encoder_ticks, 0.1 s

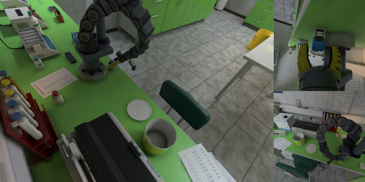R joints -53 18 25 33 131 -16 44, 46 126 67, -62 -39 -68, 52 -85 0, 56. Camera 652 -254 644, -44 47 -76, 62 78 12
1450,2252,2331,2429,3539,1865,2554,56

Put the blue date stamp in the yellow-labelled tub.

1454,2254,2326,2431,3537,1871,2559,55
